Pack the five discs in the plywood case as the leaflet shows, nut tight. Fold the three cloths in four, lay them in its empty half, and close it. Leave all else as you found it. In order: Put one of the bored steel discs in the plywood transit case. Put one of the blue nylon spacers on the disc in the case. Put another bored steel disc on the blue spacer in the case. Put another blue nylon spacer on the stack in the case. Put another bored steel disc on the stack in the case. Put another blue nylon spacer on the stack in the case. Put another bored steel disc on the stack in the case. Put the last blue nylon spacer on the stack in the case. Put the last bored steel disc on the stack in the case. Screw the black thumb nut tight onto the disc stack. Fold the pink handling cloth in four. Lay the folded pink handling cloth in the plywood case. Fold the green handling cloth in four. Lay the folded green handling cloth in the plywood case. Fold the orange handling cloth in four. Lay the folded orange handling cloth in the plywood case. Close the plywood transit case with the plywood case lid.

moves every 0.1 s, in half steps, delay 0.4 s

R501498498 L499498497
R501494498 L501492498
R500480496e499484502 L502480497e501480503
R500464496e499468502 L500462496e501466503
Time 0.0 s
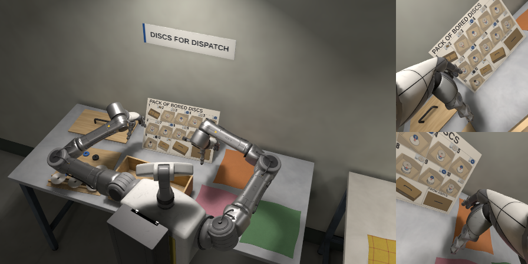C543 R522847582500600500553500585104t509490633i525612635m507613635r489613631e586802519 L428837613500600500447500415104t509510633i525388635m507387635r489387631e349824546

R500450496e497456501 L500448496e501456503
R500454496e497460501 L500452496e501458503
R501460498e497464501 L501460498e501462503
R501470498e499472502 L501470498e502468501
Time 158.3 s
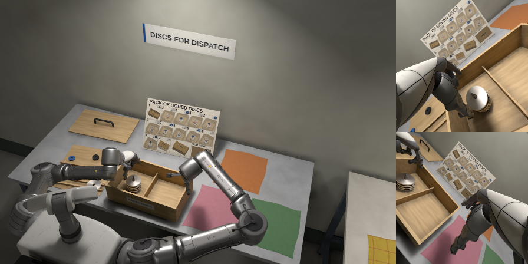C543 R498827520500600500503500600104t509490633i525612635m506613635r489613631e556782430 L428848555502600503460504409073t509508634i519390635m506447603r489457571e333828527

Lm500500499
hold
hold
hold
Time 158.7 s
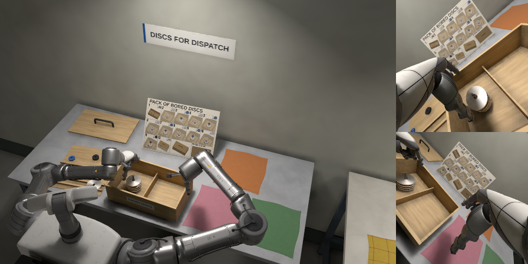C543 R498827520500600500503500600104t509490633i525612635m506613635r489613631e556782430 L428848555502600503460504409074t509510633i517387634m507453581r489457571e333828527

hold
L485498505498494499500t500498500i500504501
L470496513499486497500t501494500i500509501
L450496522499480497500t502492501i500511501
L435496529498474496500t502490500i500511500
L425496535496468495500t502490500i500510499
L421496538496466495500t502490498i500510495e456494489
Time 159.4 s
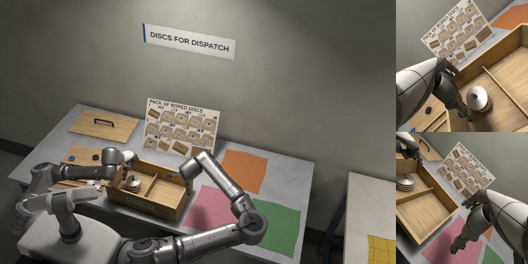C543 R498827520500600500503500600104t509490633i525612635m506613635r489613631e556782430 L427848556502600503462503407070t509508633i516390635m507453580r489457571e331828526

L420498539497466498500t502490494i500510492e456492489
L422498540497466498500t503490492i500509490e461494487
L423502539499466497500t502493493i500504495e465498485
L425506538501466498500t501496495i500503497e468502484
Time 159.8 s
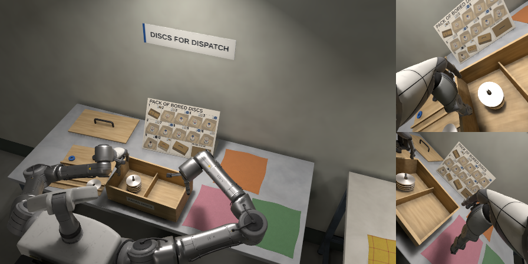C543 R498827520500600500503500600104t509490633i525612635m506613635r489613631e556782430 L413848562505600501482502402050t511496634i517406635m507453580r489457571e321828523

L425512538501466498500t501497497e470504485
L427514539502466497500t500499501e472504484
L427516539504466498500t499497502i500505499m500500498r500500499
L428516537503466499500t500500499i500500499m500500499r500500501
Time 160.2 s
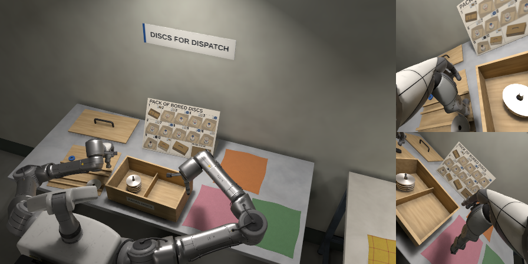C543 R498827520500600500503500600104t509490633i525612635m506613635r489613631e556782430 L397848571507600501507500400033t514484625i517416625m507453580r489457571e313828519

L428516537503466499500t500498498i500501499r500500501
L430516538504466498500t500500497i499497500m500500501
L430516538504466498500t500500499e487504490
L428518537501466498500i500499500e490500494
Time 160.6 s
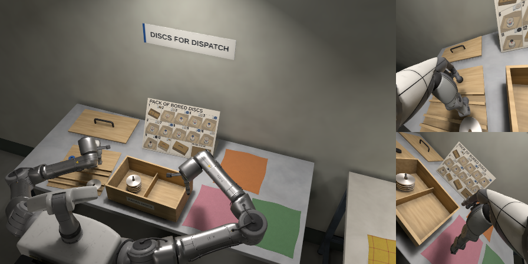C543 R498827520500600500503500600104t509490633i525612635m506613635r489613631e556782430 L381851579509599504531501405029t514481625i517420623m507453579r489457571e307829516

L428516537501464498500e493500496
L430516538504464498500e498502496
L430516538504466498500
L428516537503466499500
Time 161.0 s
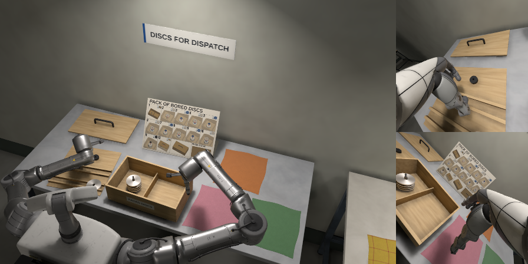C543 R498827520500600500503500600104t509490633i525612635m506613635r489613631e556782430 L366855588510599507554501416029t515481622i516417623m507453580r489457572e303830513

L428516537503466499500
L432518537503466499500
L440528532503470499500
L454540524503474499500e512508502
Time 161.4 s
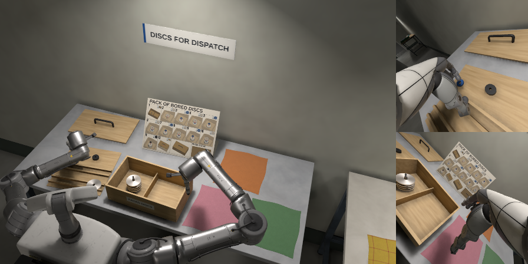C543 R498827520500600500503500600104t509490633i525612635m506613635r489613631e556782430 L350859596510599511574500432030t514481622i516418623m507453580r489457572e302830512

L471558514503484499500
L487568506
L496562500
L501544498
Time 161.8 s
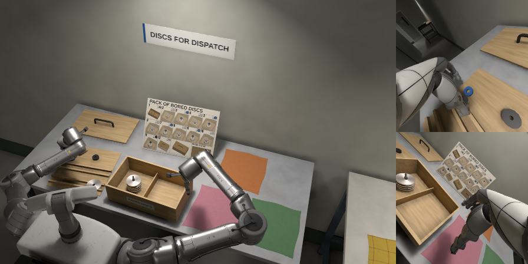C543 R498827520500600500503500600104t509490633i525612635m506613635r489613631e556782430 L337865604509599514587499451030t514481622i517418623m507453580r489457572e304831512

L502524497
hold
hold
hold
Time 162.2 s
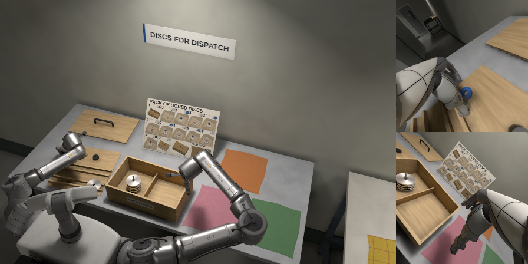C543 R498827520500600500503500600104t509490633i525612635m506613635r489613631e556782430 L334878606508599515590499456030t514481622i517418623m507453580r489457572e306836510

hold
hold
L501496498
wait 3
L499500497
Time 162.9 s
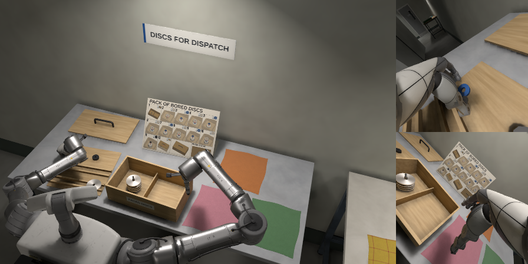C543 R498827520500600500503500600104t509490633i525612635m506613635r489613631e556782430 L334880606508599515590500455030t514481622i517418623m507453580r489457572e306837510

L499502497
L497506498
L496508500
L497510498
L498510499502502501500
L499508497
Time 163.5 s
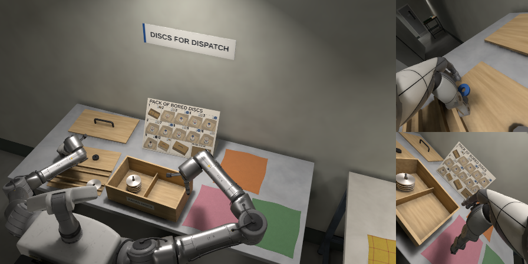C543 R498827520500600500503500600104t509490633i525612635m506613635r489613631e556782430 L334880606508598515590500455030t514481622i517418623m507453580r489457572e306837510

L499504497
hold
hold
Lt500497500i500503500
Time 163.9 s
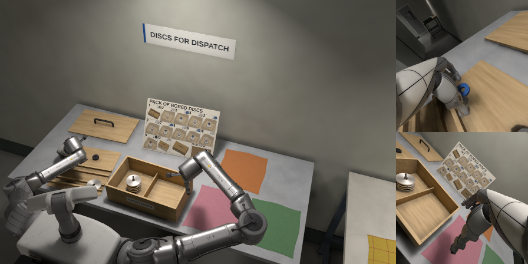C543 R498827520500600500503500600104t509490633i525612635m506613635r489613631e556782430 L333883606508598516589500455030t514481622i517418623m507453580r489457572e306838509

Lt501495500i501505500
hold
Lt501496500i501504500
Lt500496500i500504500
Li500504500
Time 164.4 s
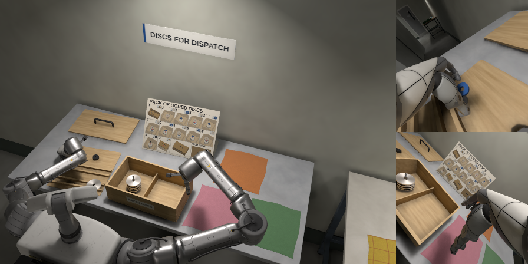C543 R498827520500600500503500600104t509490633i525612635m506613635r489613631e556782430 L333883606508598516589500455028t515480622i517419623m507453580r489457572e306838509

Lt501496501i500504501
L501500498t500499500i500501500r500500499
Lt500496499i500504499m500500497r500500497
Lt500496499i501504498
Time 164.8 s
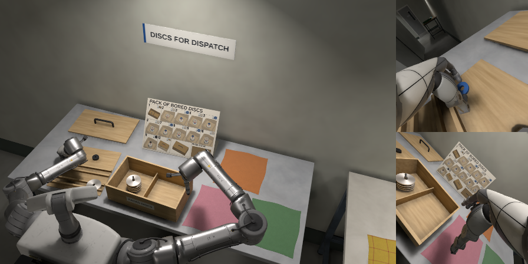C543 R498827520500600500503500600104t509490633i525612635m506613635r489613631e556782430 L333883606508598516589500455020t516475622i517425623m507453580r489457572e306838509

L500502500t500495499i501505498m500500496r500500497
Lt500495499i501505499m500500497r500500497
Lm500500497r500500497
Lm500500497r500500497
hold
Lt500495500m500500497r500499497
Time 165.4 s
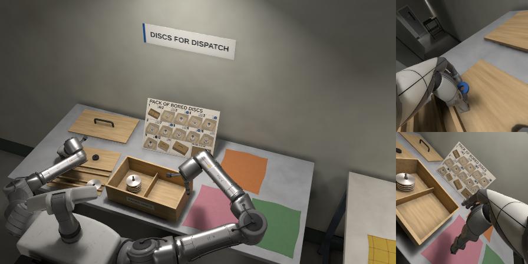C543 R498827520500600500503500600104t509490633i525612635m506613635r489613631e556782430 L333883606508598516589500455018t516474622i518426623m507453576r489456568e306838509

hold
hold
Lm500499498r500499499
hold
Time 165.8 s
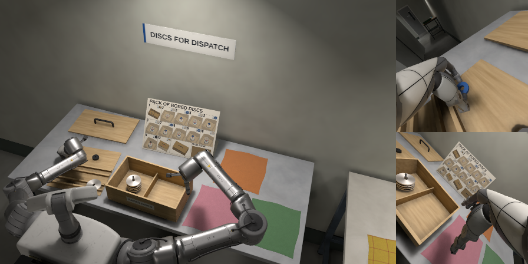C543 R498827520500600500503500600104t509490633i525612635m506613635r489613631e556782430 L333883606508598516589500455018t516474622i518426623m507453572r489456564e306838509

hold
L499498497
L499494497
L500488500
L500482500
L499480497
L499478497
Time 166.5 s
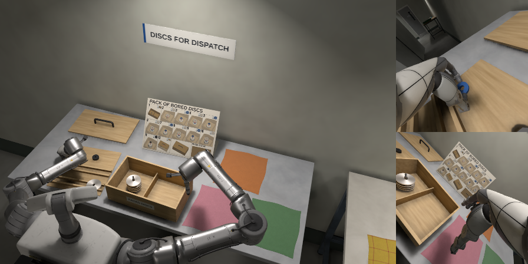C543 R498827520500600500503500600104t509490633i525612635m506613635r489613631e556782430 L333883606508598516589500455019t516474622i518426623m507452569r489455562e306838509

L499472497
L501464498
L508458493500506500500
L516456488500514500500
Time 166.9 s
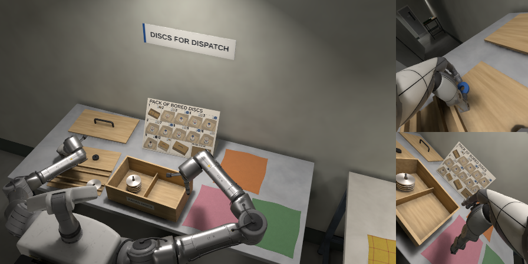C543 R498827520500600500503500600104t509490633i525612635m506613635r489613631e556782430 L333880606508598516589500455019t516474622i518426623m507452569r489455562e305837510

L526466483500524500500
L533476479500530500500
L534480478498532499500e480488495
L535482479498532499500e480486495
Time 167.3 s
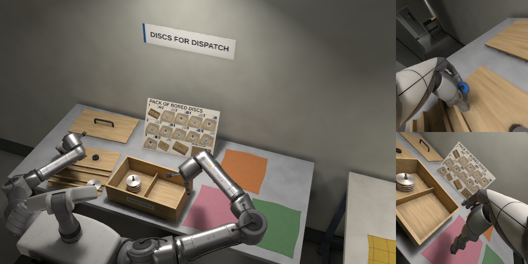C543 R498827520500600500503500600104t509490633i525612635m506613635r489613631e556782430 L334873605508598516588500452019t516474622i518426623m507452569r489455562e303834510

L535482479500532500500
L535482479501532498500
L534480478499532497500
L534478478498532499500
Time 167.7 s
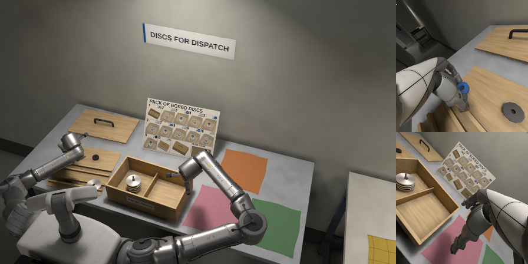C543 R498827520500600500503500600104t509490633i525612635m506613635r489613631e556782430 L341868601511598513576500434019t516474622i518426623m507452569r489455562e299832508

L535480479500532500500
L535482479500532500500
L536482477498532499500
L536480477499532497500
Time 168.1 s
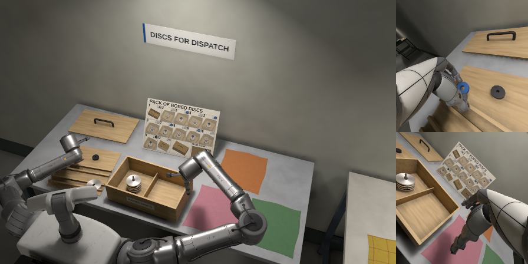C543 R498827520500600500503500600104t509490633i525612635m506613635r489613631e556782430 L348865598514598511560500420019t516474622i518426623m507452569r489455562e296831507

L534480478499532497500
L534480478500532500500e490482501
L535480479500532500500
L535482479499532497500
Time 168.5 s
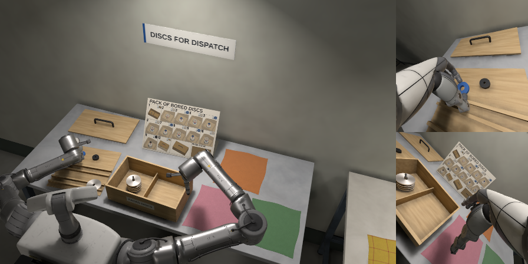C543 R498827520500600500503500600104t509490633i525612635m506613635r489613631e556782430 L357860593516599506537500407019t516474622i518426623m507452569r489455562e293828506

L535480479499532497500
L535480479500532500500
L537480480500534500500
L535480479501534498500
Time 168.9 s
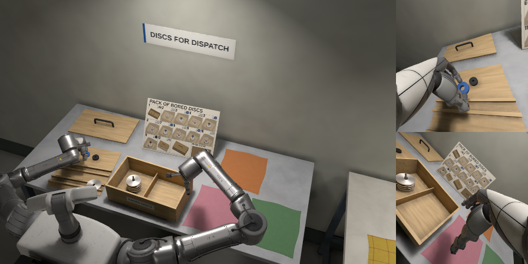C543 R498827520500600500503500600104t509490633i525612635m506613635r489613631e556782430 L365857588517599503514500401019t516474622i518426623m507452569r489455562e291824506

L535480479499532497500
L536480477498532499500
L540482475500532500500
L545484473500530500500
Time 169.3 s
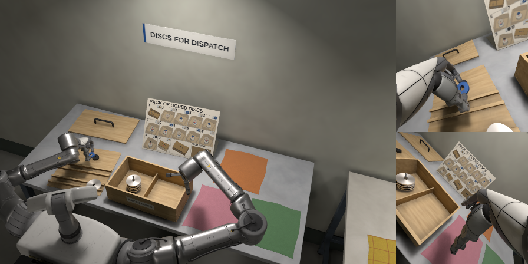C543 R498827520500600500503500600104t509490633i525612635m506613635r489613631e556782430 L373853584517599498490500401019t516474622i518426623m507452569r489455562e290821507

L554488471500520500500
L562490464499510497500
L571494457
L578496457
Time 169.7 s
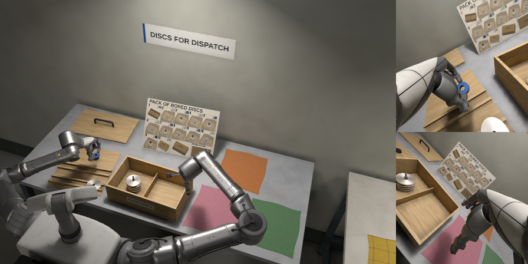C543 R498827520500600500503500600104t509490633i525612635m506613635r489613631e556782430 L381850579516599494467500406019t516474622i518426623m507452569r489455562e292819509

L581498454500500500500
L581498454e561516530
L580498453e566516529
L580498453e570520526
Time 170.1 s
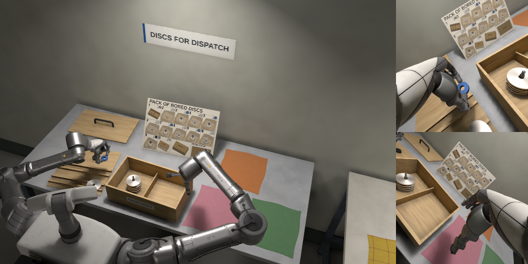C543 R498827520500600500503500600104t509490633i525612635m506613635r489613631e556782430 L395848572516598493460500408019t516474622i518426623m507452569r489455562e300823514

L581498452
L579500455
L562516464
L543530474
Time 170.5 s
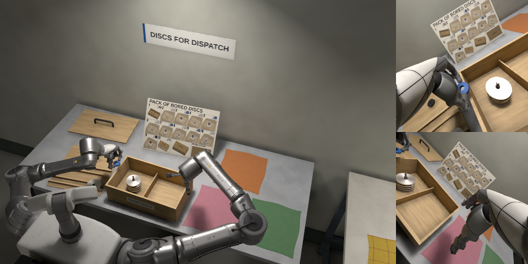C543 R498827520500600500503500600104t509490633i525612635m506613635r489613631e556782430 L412848563516598493461500408019t516474622i518426623m507452569r489455562e314827520

L520538486
L506534494
L498520499
hold
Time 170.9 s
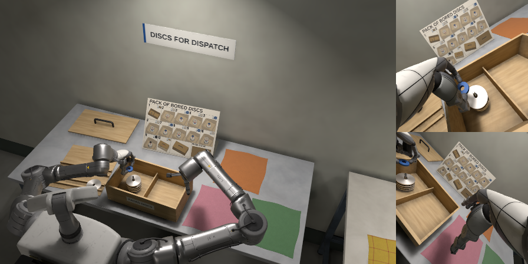C543 R498827520500600500503500600104t509490633i525612635m506613635r489613631e556782430 L427851555516598493460500408019t516474622i518426623m507452569r489455562e326832523

hold
hold
hold
L497500498
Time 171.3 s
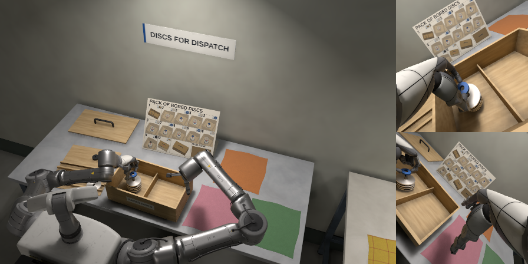C543 R498827520500600500503500600104t509490633i525612635m506613635r489613631e556782430 L429856554516598493460500408019t516474622i518426623m507452569r489455562e327835521

hold
L496498500
hold
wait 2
L499500497
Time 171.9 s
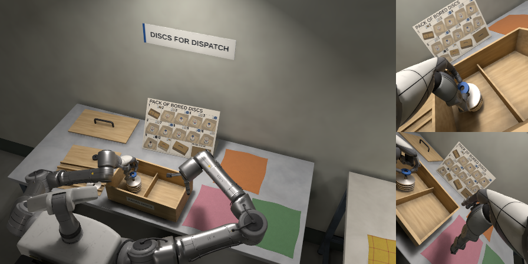C543 R498827520500600500503500600104t509490633i525612635m506613635r489613631e556782430 L429857554516598493460500408019t516474622i518426623m507452569r489455562e326835521

L499502497
L498504496502502501500
L498504496
L498506496
L499508497
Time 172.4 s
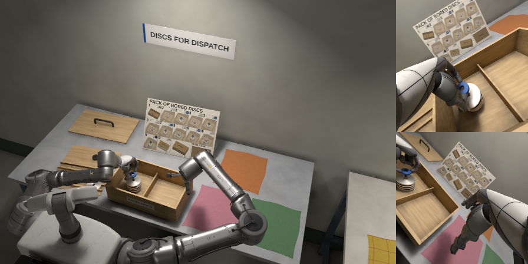C543 R498827520500600500503500600104t509490633i525612635m506613635r489613631e556782430 L429857554516598493460500408019t516474622i518426623m507452569r489455562e326835521

L499510497
L499510497
L499508497
L498508499
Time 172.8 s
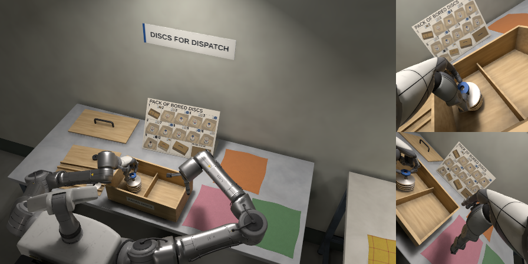C543 R498827520500600500503500600104t509490633i525612635m506613635r489613631e556782430 L429859554516599493460500409019t516474622i518426623m507452569r489455562e326836520

L498508499
L498510499
L498510499
L499510497
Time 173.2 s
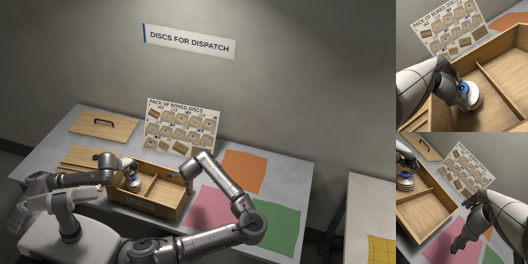C543 R498827520500600500503500600104t509490633i525612635m506613635r489613631e556782430 L429861554516599493459500409019t516474622i518426623m507452569r489455562e326837520

L499508497
L498508499
L498508499
L498508499
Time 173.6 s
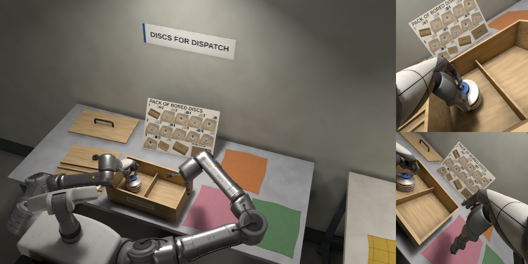C543 R498827520500600500503500600104t509490633i525612635m506613635r489613631e556782430 L429863554516599493459500409019t516474622i518426623m507452569r489455562e326839519

L498506499
L498504499
hold
L499500497
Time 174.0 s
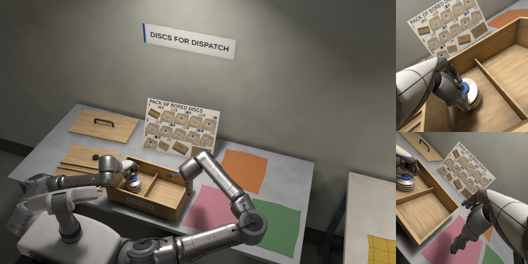C543 R498827520500600500503500600104t509490633i525612635m506613635r489613631e556782430 L429865554516599493460500409019t516474622i518426623m507452569r489455562e325840518

hold
hold
hold
Lt500498499i500502499
Lt500501500i500501500
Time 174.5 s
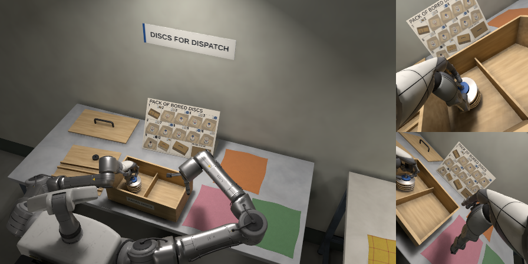C543 R498827520500600500503500600104t509490633i525612635m506613635r489613631e556782430 L429866554516599493460500409019t516474622i518426623m507452569r489455562e326840518

Li500499500
hold
Lt500501500i500499500
Li500499500
Lt499505500i499495500m500500501
Lt499505500i499494500m500501505r500501504
Lm500501508r500501506
Lt500501500m500501508r500501506
Lm500500505r500501505
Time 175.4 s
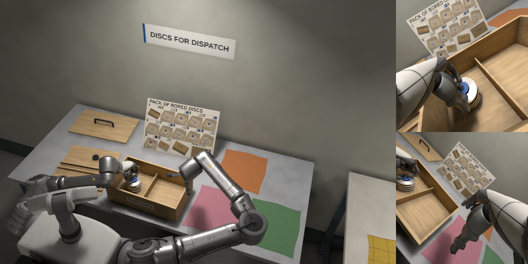C543 R498827520500600500503500600104t509490633i525612635m506613635r489613631e556782430 L429866554516599493460500409022t515476622i518424624m507452569r489455562e325840518

Lm500500503
hold
Lr500500501
L498480499
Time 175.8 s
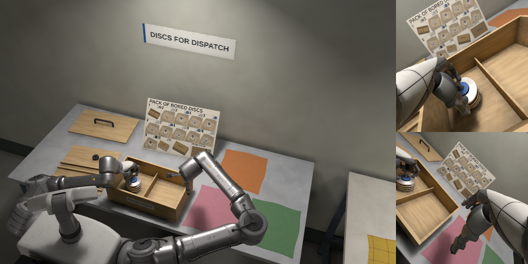C543 R498827520500600500503500600104t509490633i525612635m506613635r489613631e556782430 L429866554516599493460500409028t515480622i517419624m507453578r489456568e325840518

L498450499e504470521
L498426499
L498418499
L498434499
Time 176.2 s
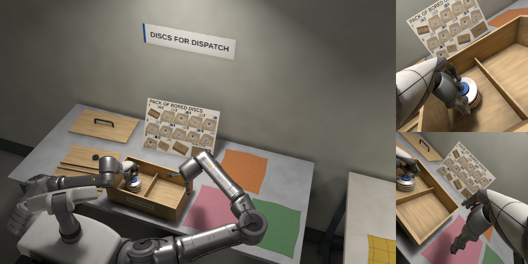C543 R498827520500600500503500600104t509490633i525612635m506613635r489613631e556782430 L429865554516599493460500409028t515480622i517418624m507453580r489457571e326840518

L498466499
hold
hold
hold
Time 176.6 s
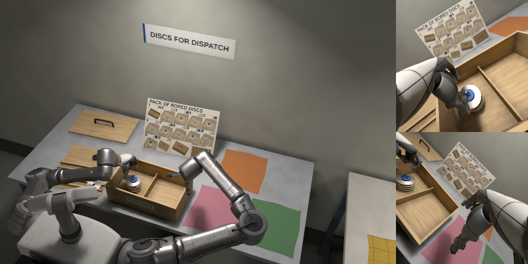C543 R498827520500600500503500600104t509490633i525612635m506613635r489613631e556782430 L429850554516599494460501409028t515480622i517418624m507453580r489457571e327831523

L499498497t499502503i500496504m500500505
Lt498510509i502486510m499498522
Lt496521511i504477511m498476544
Lt495524507i505479507m500442547
Lt497519501i506486501m501440529
Li505493499m502462508
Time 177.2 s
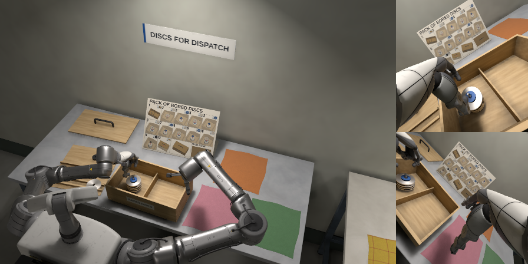C543 R498827520500600500503500600104t509490633i525612635m506613635r489613631e556782430 L429849554516599493460500409031t514482625i516415627m507453584r489457571e327831524

Lm501485500
Li502499500
hold
L496498500t501495501i500503501m500502500
